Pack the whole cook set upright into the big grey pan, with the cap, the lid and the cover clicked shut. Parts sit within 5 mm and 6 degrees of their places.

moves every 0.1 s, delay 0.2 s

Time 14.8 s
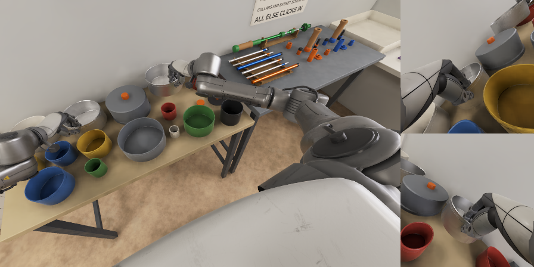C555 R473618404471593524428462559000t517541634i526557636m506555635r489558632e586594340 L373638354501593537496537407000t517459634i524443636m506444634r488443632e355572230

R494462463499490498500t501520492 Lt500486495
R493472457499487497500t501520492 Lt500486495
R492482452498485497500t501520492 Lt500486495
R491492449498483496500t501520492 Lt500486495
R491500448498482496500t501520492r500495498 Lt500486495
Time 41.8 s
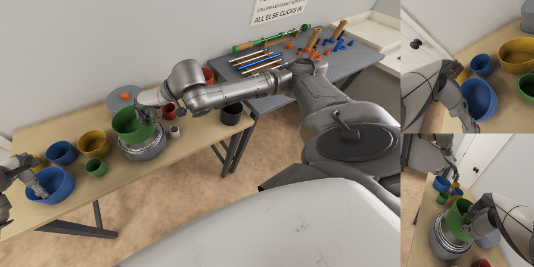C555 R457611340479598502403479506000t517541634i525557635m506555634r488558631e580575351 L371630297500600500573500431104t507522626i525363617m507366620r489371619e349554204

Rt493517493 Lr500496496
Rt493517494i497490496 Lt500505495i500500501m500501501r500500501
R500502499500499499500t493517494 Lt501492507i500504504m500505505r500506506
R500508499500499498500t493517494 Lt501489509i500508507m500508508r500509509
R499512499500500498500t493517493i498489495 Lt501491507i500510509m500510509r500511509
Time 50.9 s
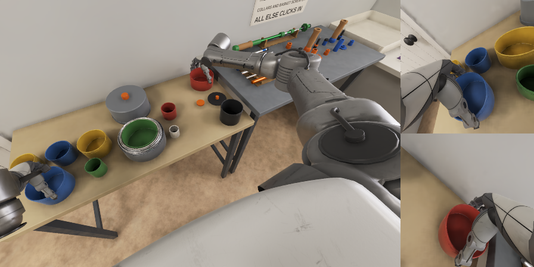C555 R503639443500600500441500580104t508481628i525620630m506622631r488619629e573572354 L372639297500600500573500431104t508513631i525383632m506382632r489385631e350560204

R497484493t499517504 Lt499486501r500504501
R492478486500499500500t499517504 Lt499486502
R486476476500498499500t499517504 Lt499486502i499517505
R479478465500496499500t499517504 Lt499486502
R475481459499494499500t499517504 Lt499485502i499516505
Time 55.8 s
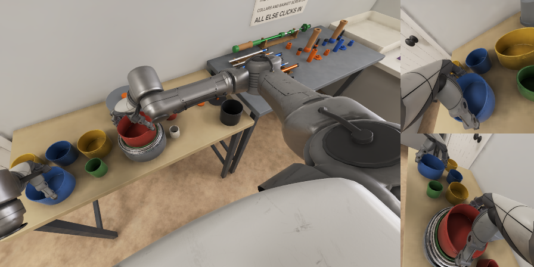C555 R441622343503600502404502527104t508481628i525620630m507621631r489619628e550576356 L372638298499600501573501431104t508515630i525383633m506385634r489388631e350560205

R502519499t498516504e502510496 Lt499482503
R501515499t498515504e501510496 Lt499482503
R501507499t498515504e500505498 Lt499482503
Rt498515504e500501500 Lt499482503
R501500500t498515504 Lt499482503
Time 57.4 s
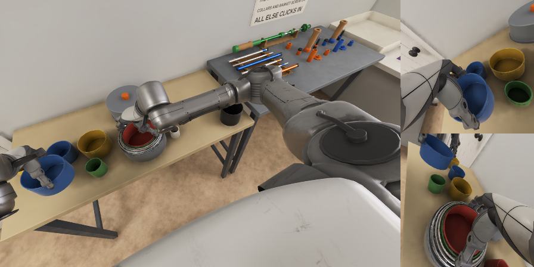C555 R442631343501600503404500527104t507476626i525624627m507625628r488623626e553583354 L380622303500600500568500426104t508515630i525384633m506385634r489388631e349553210

R508483502t501512505i500490506m500499500r500495503 L534485522499517499500t499481503
R522485507500501501500t500501500i499500500m500498501r500498501 L533488521499517499500t499481503
R535490512500504501500t499494497i500501500m500500501r501500500 L533490521498517499500t500481503
R545494516500507500500t500497498i500498502m500496503r500497502 L533492521498517499500t500481503
R549496518499509500500t500502501m500495503r500497502e547488495 L532493520499517499500t500481503
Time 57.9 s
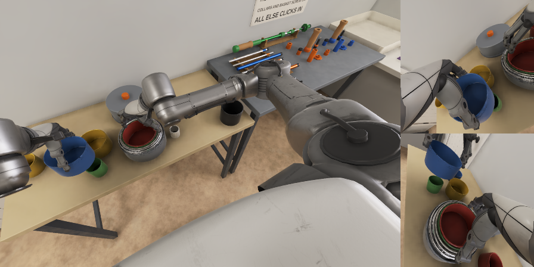C555 R448625345500600503404499529104t508483629i525620630m507624628r488619628e558579355 L399614316501600496541496409104t508515630i525384633m506385634r489388631e351552225

R549497518499510500500i500495502m500495503 L531494520499517499500t500481503
R549497518500511500500t500505503i500497501m500495503 L531494520499517499500t500481503e508497529
R549498518500511500500t500504502m500498501 L531495519499517499500t500481503e509496529
R549499518499512499500t500507502i500495502m500499500 L531496520499517499500t500481503e511498530
R549500518499512499500t500499500i500501500m500500501 L532497520499517499500t500481503e514498533
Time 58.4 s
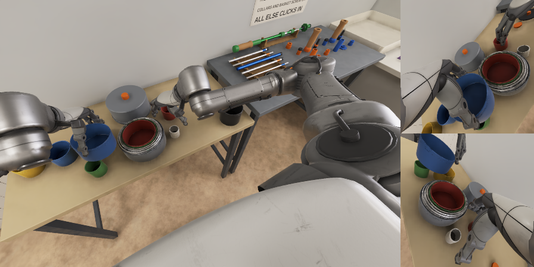C555 R474623355499600502411498546104t508484630i525615633m507618632r489616630e584573350 L416611327500600492509492401104t508515630i525384633m506385634r489388631e354551241

R548500518499512500500t499500500i500501500m500500501 L533498521499517499500t500481503
R548500518500512500500t499507502i500497501m500497501 L535499522499516499500t500481503
R549500517500512500500t500501501i500501500m500498501 L534500522499514499500t500481503
R549500517499512500500t500499500 L530502519499511499500t500481503i498512504
R548501518500511500500 L524503514500507500500t500481503r501506501
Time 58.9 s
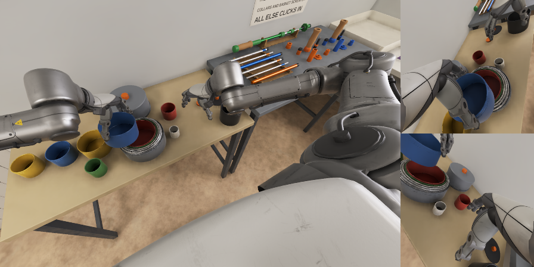C555 R501623365500600501424499565104t509490632i525613634m506616633r489616630e607564339 L435611339498599489477489403104t508515630i525384633m506385634r489388631e361550259

R548502518500510499500 L516504509t500481503m500507501
R545502516500509499500e519473482 L508503505t500481503
R539502514500507500500 L503501501t500481503
R533504511500505500500i500501499 Lt500481503
R524506508 Lt500481503
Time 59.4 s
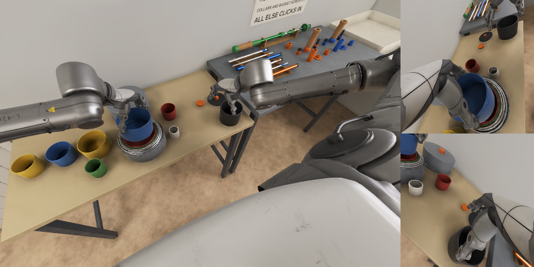C555 R527626375500600500438500578104t508487631i525616634m506616634r489616630e623551326 L444614345497599489468488406104t508515630i525384633m506384634r489388631e369553270

R515504505i500499500 Lt500481503
R506502501i500499500 Lt499481503
Lt499481503
L499499498t499481503
Lt499481503
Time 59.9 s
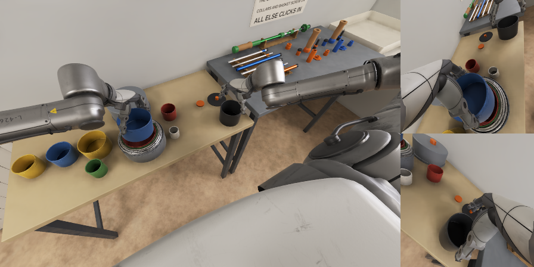C555 R537628378499600500440500580104t508487631i525615633m506616634r489616630e627545322 L444614345497599489469488406104t508515630i525384633m506384634r489388631e369553270

Lt499481503
Lt499481503
R499499498 L499499498t499481503
R498499497 Lt499481503
Lt499481503
Lt499481503
Lt499481503
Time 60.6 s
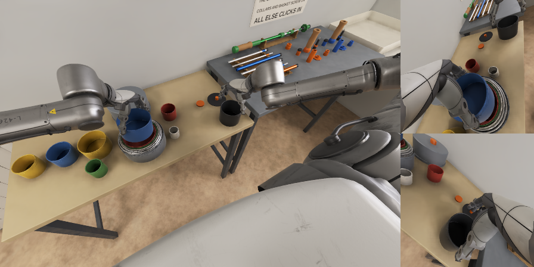C555 R536628378500600500440500580104t508487631i525615633m506616634r489616630e627545322 L444614345497599489469488406104t508515630i525384633m506384634r489388631e369553269

Lt499481503
L498502497501500499500t499481503i498512504
L497506495501500498500t499481503m501507501
L497508496501500498500t499480503
L499507498t499481503r501507502
L500505500t499481503i498512504m500507501
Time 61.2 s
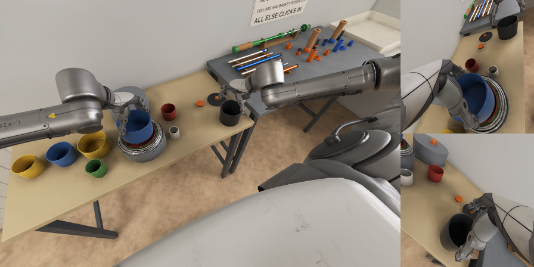C555 R536628378500600500440500580104t508487631i525615633m506616634r489616630e627545322 L443616344499599490468490406104t508514630i525383633m507384634r489388631e368554268

L500503501501500499500t499481503
L500504500503500499500t499481503r501506501
L499505497505500499500t499481503
L498506495506500498500t499481503
L498507494506500498500t499481503
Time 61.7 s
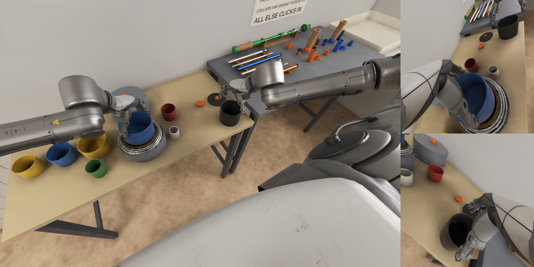C555 R536628378500600500440500580104t508487631i525615633m506616634r489616630e627545322 L443619345501600493468493405104t508514630i525383633m507384634r489388632e367558266

L500510495505501498500t499481503
L501515497504501499500t499481503
L500518498502500499500t499480503
L500519498t499480503
L500513499t499480503
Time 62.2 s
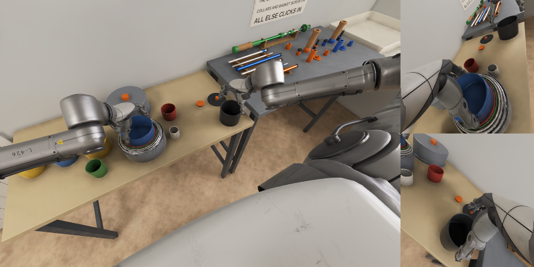C555 R536628378500600500440500580104t508487631i525615633m506616634r489616630e627545322 L443626344504600502467503406104t508514630i525383633m507384634r489388632e366567261

L500505499t499481503
R500498499 Lt499481503
Lt499480503
Lt499481503i498511504
Lt500491502i499505502m500503500r501503501
Lt500501500i500500501m500499500r500499500
Li500499500
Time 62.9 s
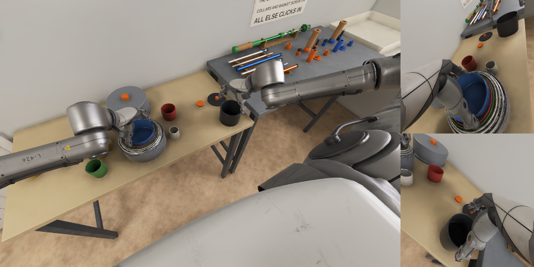C555 R536628378500600500440500580104t508487631i525615633m506616634r489616630e627545322 L443630344504600502467503405104t508514630i525383633m507384634r489388632e367572260

Lt500501499m500500499r500500499
Lt500501499i500499499m500500499r500499499
Lt500501499i500499499m500499499r500498499
Lt499505497i500495496m500494496r500494497
Li500494496r500492495
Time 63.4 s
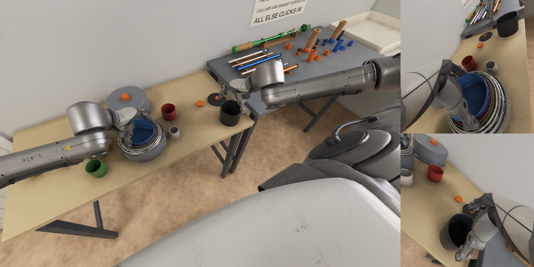C555 R536628378500600500440500580104t508487631i525615633m506616634r489616630e627545322 L443630344504600502467503405104t508517629i525382632m507382633r489386631e367572260

Lt500503498i500496497m500496497
Lt500499500i500501500m500501500r500498499
L499495498t500498501m500501500
L499487498t500494503i500504502m500502501
L490484498500499500500t500499501i500500501m500501501
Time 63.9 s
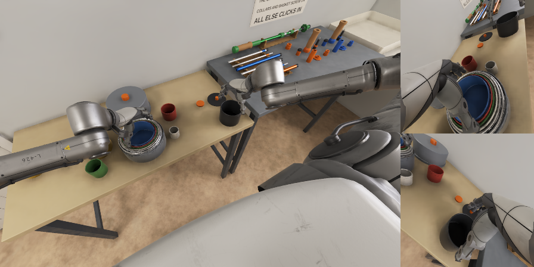C555 R536628378500600500440500580104t508487631i525615633m506616634r489616630e627545322 L443630344504600502467503405104t508520627i525378629m507377629r489378626e366572260

L477487496t500496501i500501500m500501500e489482490
L465493494500497501500t500490503i499505502m500503501e485483482
L457498493500495501500t500501500i499500500m500500501
L454502492499495501500i500499500m500500501
L453504492499495502500
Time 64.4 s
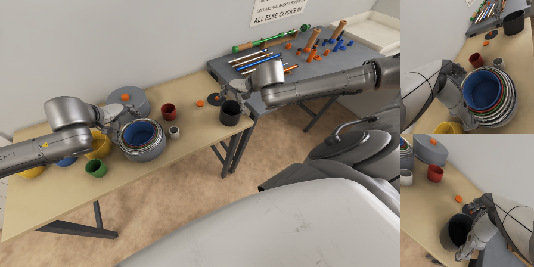C555 R536628378500600500440500580104t508487631i525615633m506616634r489616630e627545322 L432625342503600502471503404104t509512630i525382631m507380630r489379627e361565255

L454506493499494502500
L454507493499494501500
L457507493500495501500e493492482
L463508494500496501500
L473509495
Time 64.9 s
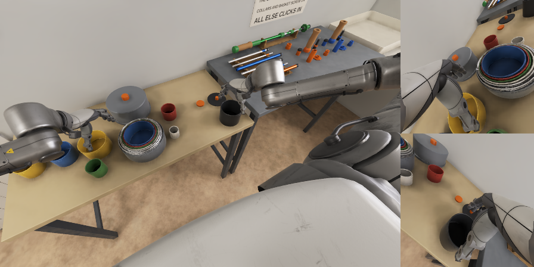C555 R536628378500600500440500580104t508487631i525615633m506616634r489616630e627545322 L406628339501600500481501402104t508517629i525380630m507379631r489379627e355561241

L482510496500499501500
L490507497
hold
hold
L500499499
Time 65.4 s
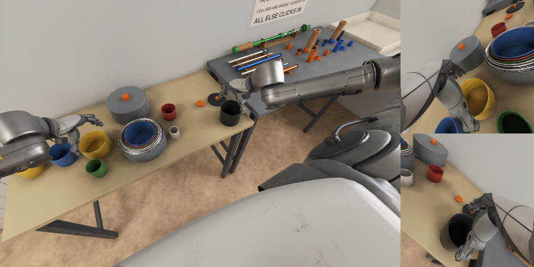C555 R536628378500600500440500580104t508487631i525615633m506616634r489616630e627545322 L395633338500600500484500401104t508517629i525380630m507379631r489379627e353560235

hold
R500501499 L500501499
R500510499 L501509500
R500517499 L501516500500500499500
R499516499 L501516500
R499511499 L501511499
R500505498 L500505498
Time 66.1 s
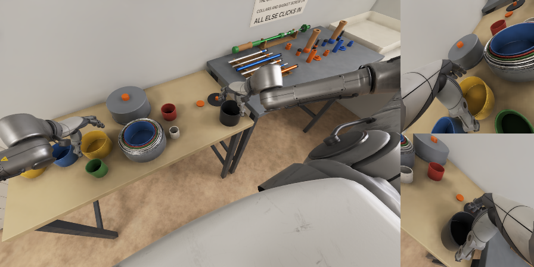C555 R536632378500600500440500580104t508487631i525615633m506616634r489616630e627549322 L395637338500600500484500401104t508517629i525380630m507379631r489379627e353563236

L500500499500500500500
L500499499
Rt500502501i500499501m500497501r500498501 Lt500498501i500501501m500502501r500503501
Rt501505502i500496502m500494501r500495502 Lt501495503i500505503m500506503r500506503
Rt501508502i500492502m500491501r500492502 Lt501492504i500508504m500509504r500509504
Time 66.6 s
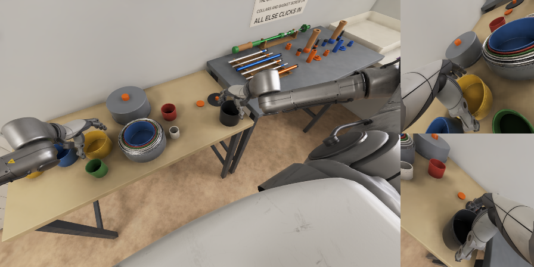C555 R536636378500600500440500580104t508487631i525615633m506616634r489616630e627552322 L396640338500600500484500401104t508517629i525380630m507379631r489379627e354565236

R500499499t501510501i500490501m500490500r500490501 Lt501490504i500510504m500511503r500510503
Ri500491500m500489500r500489500 Lt501490502i500511502m500511501r500511502
Rt499495499i500491500m500499500r500489500 Lt500503499i500509501m500498500r500507501
Rt500499500i500499500m500499500r500496500 Lt499498500i500503501m500502501r500501500
Rt501515502i500497501m500498501r500501500 Lt500488502i499504502m500503501r500501500
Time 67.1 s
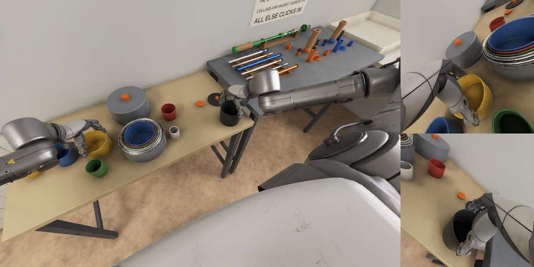C555 R536636378500600500440500580094t510495633i525604635m506606635r489604632e627552322 L396640338500600500484500401104t509510632i525390635m506389635r489391631e354565236

Rt501524503i500493502m500495501r500498500 Lt500477504i499508502m500508501
Rt501526502i499488502m500493501 Lt500480503i499511502r500503500
Rt500523501i499487501m500491500 Lt500482502i499512502r500504501
Rt500522501r500495500 Lt500482502i499511502
Rt500522501 L500498499t499483502
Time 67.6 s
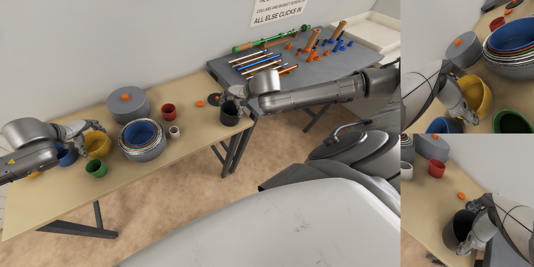C555 R536636378499600500440500580091t510496634i525602636m506606635r488603631e627552322 L396640338501600500484500401103t509509633i525391635m506389635r489392631e354565236

Rt500523501r501494501 L500495499t499484502m500509501
Rt500523501 L500489499t499484502
Rt500523501 L501481499t499483502r500504501
Rt500523502r500496500 L503474499t499483502
Rt500523502 L510466501t499483502r501503501
Rt500523502 L518462502499501500500t499483502e500476512
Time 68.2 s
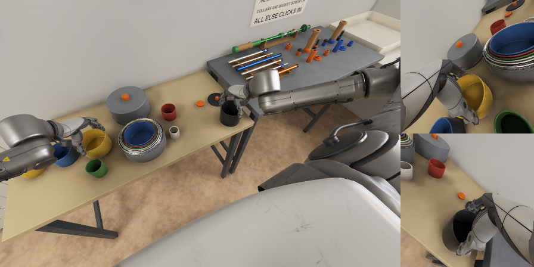C555 R536636378500600500440500580091t510496633i525601636m506605635r489602632e627552322 L396635338500600500484500401103t509509633i525391635m506389635r489391631e353562236

Rt500524501r501495500 L526463503498503501500t499483502
Rt500523501 L533467504497504501500t499483502r500502500
Rt499523501 L538472505496504500500t499483502
Rt499523501 L541476506496504501500t499483502
Rt499523501 L544481506496505501500t499483502r501503501
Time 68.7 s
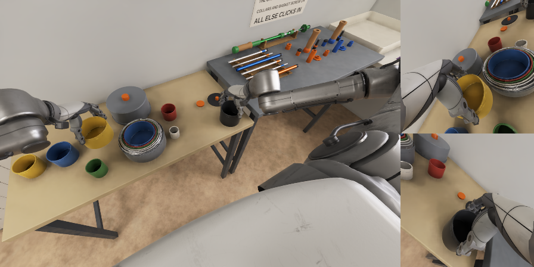C555 R536636378500600500440500580091t510496633i525601636m506605635r489602631e626552322 L407617340499600497480497402103t509508633i525391635m507389635r489391632e354551242

Rt499523501 L545486506496506501500t499483502e517489537
Rt499523501 L545491506496506501500t499483502
Rt499524502m500493500 L544496506496505500500t499483502r500502500
Rt499524502 L536503505497503500500t499483502
Rt499524501 L526508503499502500500t499483502
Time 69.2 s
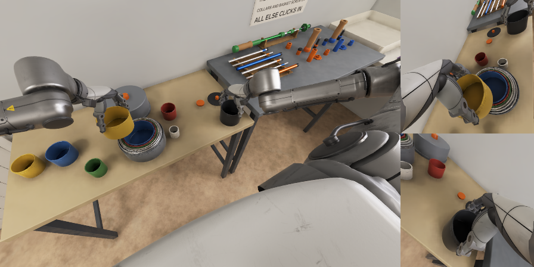C555 R536634378499600500440500580091t510495633i525601636m506605635r489602631e627551322 L431607343497599490471489405103t509508633i525391635m507389635r489391632e362544261

Rt499524501 L515510500t499483502r501503500
Rt499524501 L506509499t499483502
Rt499523501 L502505498t499483502
Rt499523501 Lt499483502r500504501
Rt499523501 Lt499483502
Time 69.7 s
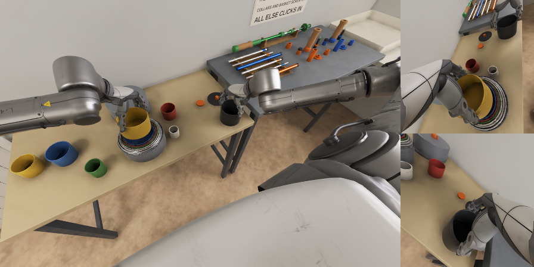C555 R536635378500600500440500580091t510496633i525601636m507605635r489602631e626551322 L444611345496599487468486406103t509508633i525391635m507389635r489391631e369548270

Rt499523501 Lt499483502
Rt498524501 L499500499t499483502
Rt498523501 L499505499501500501500t498483502r501503500
Rt498523501 L499510498t498483502
Rt498523501 L499509499501500501500t498483502
